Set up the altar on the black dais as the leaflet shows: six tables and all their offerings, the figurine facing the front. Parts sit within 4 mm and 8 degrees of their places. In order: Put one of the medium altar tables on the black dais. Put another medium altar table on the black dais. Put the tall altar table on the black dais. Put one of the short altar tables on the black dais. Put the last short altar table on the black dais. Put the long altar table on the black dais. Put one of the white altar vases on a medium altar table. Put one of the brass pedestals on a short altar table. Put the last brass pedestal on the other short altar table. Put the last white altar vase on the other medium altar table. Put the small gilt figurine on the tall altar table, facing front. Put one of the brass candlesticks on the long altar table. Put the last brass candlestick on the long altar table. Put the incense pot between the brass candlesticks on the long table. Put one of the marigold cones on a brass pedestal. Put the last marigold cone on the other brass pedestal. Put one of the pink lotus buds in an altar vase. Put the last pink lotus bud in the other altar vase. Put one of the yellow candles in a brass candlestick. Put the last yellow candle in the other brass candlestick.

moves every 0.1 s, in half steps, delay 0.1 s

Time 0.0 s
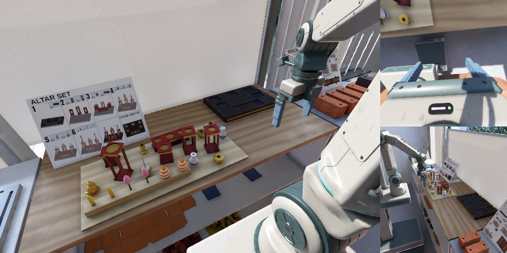C537 R573587366500600499591500541110e559490288

hold
B500500498
B499500491
B498500482
B497500471
B496500462
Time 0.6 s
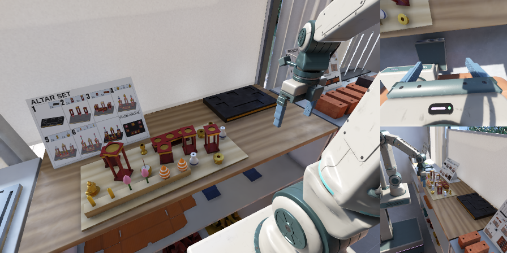C537 R575587366500600499592500539110e560490288

B494500453
R501500499 B493500446
B493500439
B492500432
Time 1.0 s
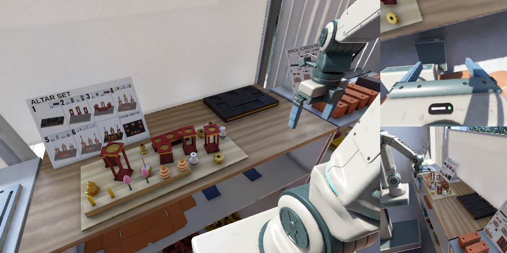C537 R586587361500600499596500528110e562490286

R501500501 B491501426
B491501421
B491501417
B490501414
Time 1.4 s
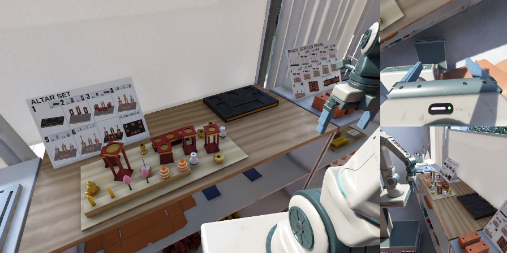C537 R603587350500600499600500508110e564490282

B489501411
B489501410
B490501410
R500500500 B490501411
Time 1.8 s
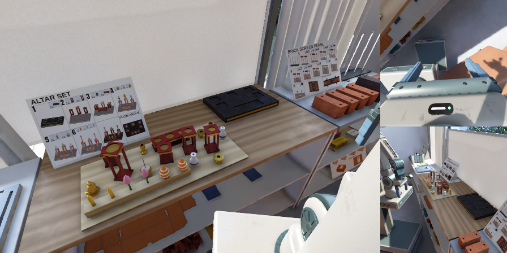C537 R621587333499600499599500484110e566490276

B490501413
B490501416
B491501421
B491501426
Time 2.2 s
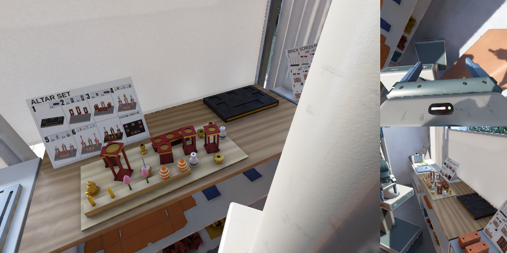C537 R633587312499600499592500460110e566490271

B492501432
B493501438
B494501446
B494501454
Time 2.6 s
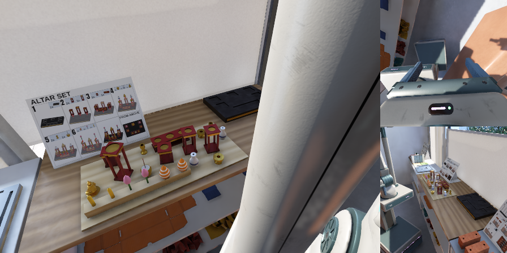C537 R639587294499600500582501443110e565490266

R499500501 B495500463
B497500471
B498500480
B499500489
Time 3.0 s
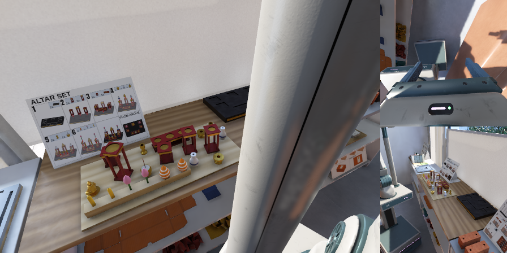C537 R641587283499600500575501434110e565490263

B504500492
B516500485
B532499468
B547498451
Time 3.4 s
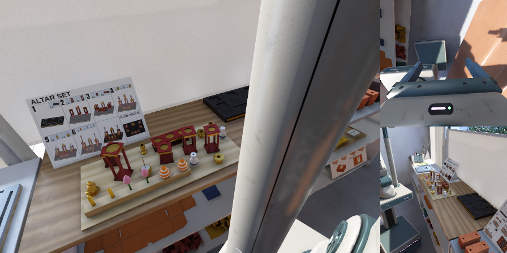C537 R643587282499600500573500432110e566490264

B557497441
B561497439
B559497440
B553497445
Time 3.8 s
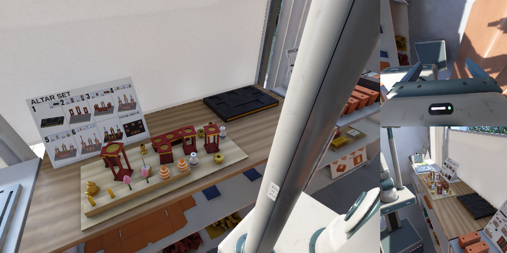C537 R660587284499600500563500422110e581490278

B541498457
B526499473
B510499492
B502499505
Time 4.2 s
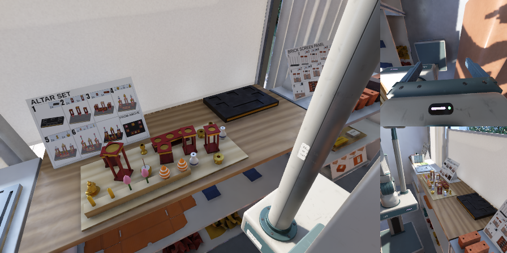C537 R675587283499600500552500415110e596490287

B499499515
B501499522
R501500501 B502499530
R500500503 B503500537
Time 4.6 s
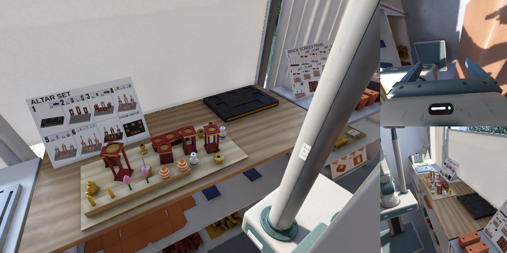C537 R675587285499600500555500416110e596490287

B503500544
B504500550
B505500556
B505500563
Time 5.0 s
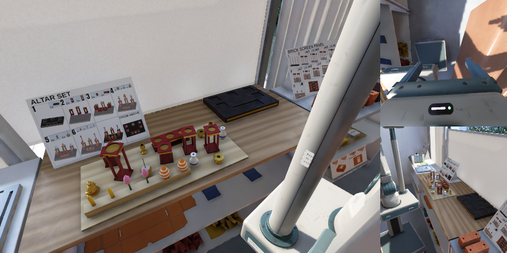C537 R676587297499600500564500423110e597490289

B505500569
B505500574
B506500579
B506500583
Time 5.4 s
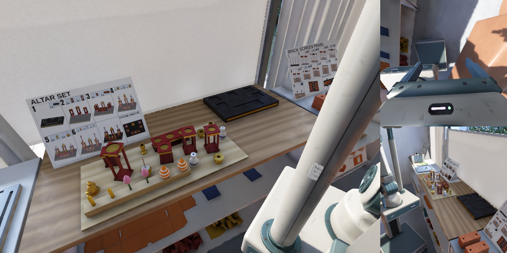C537 R674587314499600500577500436110e598490292

B507500587
R499500501 B507500589
B507500591
B506500592
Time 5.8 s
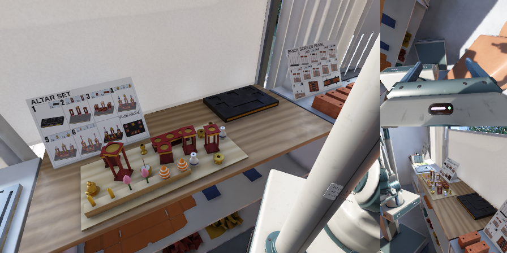C537 R667587335499600499590500456110e599490296

B507500593
B507500592
B507500592
B506500590
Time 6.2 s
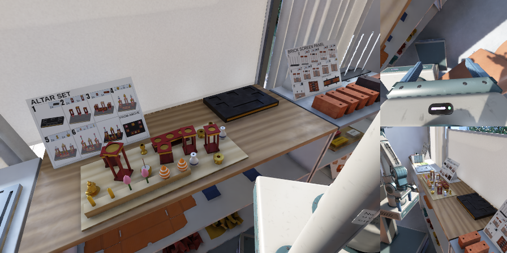C537 R654587356499600499598500480110e598490301

B507500588
B507500584
B506500580
B505500576
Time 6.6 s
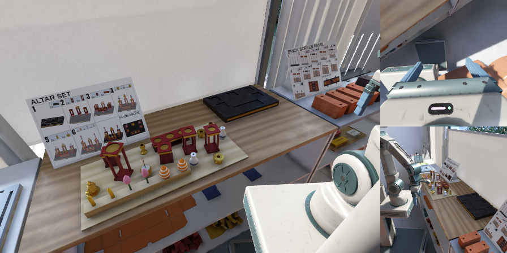C537 R638587372500600499600500504110e596490305

R501498499 B505500571
B506500565
B505500558
B504500552
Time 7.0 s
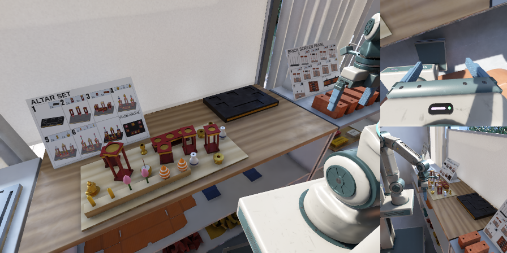C537 R622587381500600499597500524110e594490307

B503500545
B503500537
B503500529
B502499521
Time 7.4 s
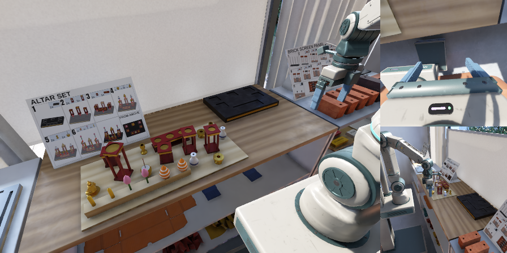C537 R610587386500600499593500536110e593490309

B501499513
R503500500
hold
hold
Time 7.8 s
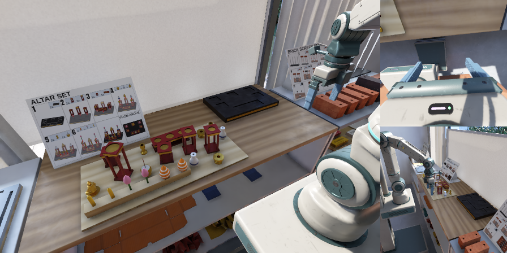C537 R606587387500600499591500541110e592490309

hold
B501500500
B510500501
B524500502
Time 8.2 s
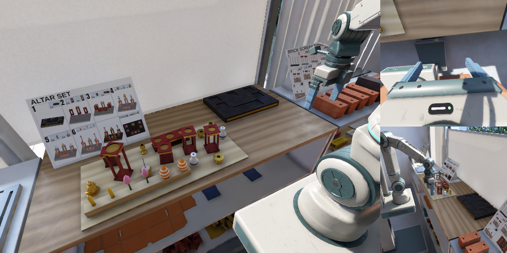C537 R607587387500600499591500540110e592490310

B536500504
B539501509
B529501509
B513501507
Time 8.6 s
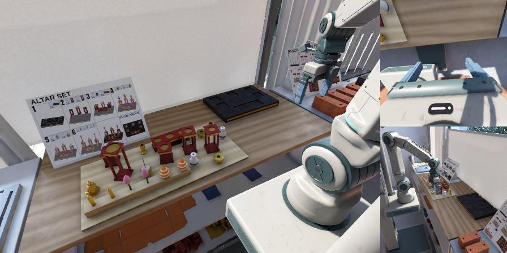C537 R602587398500600499592500540110e587490321

hold
hold
hold
hold
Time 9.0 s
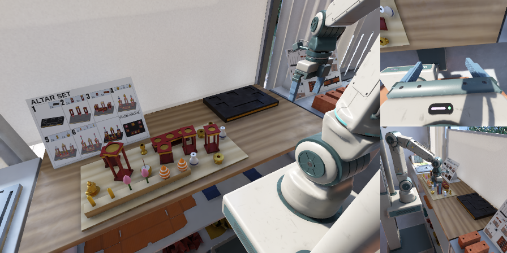C537 R599587401500600499591500542110e586490324

hold
hold
hold
hold
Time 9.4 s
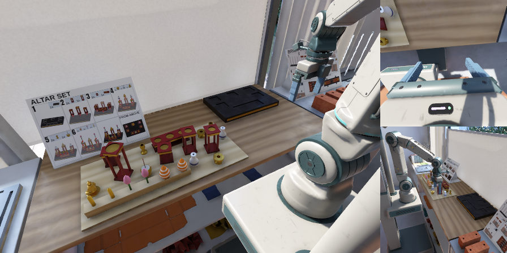C537 R600587401500600499591500541110e586490323

R487492504501500501500 B500500500
R469484509504502501497
R442488516507502504500
R420502522510502504500
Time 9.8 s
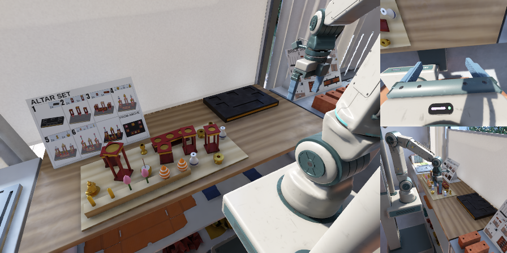C537 R597586402499600500591500541107e586490322

R401514529511504506500
R391520531511504506496
R389524531513504507500
R387528530514504505497
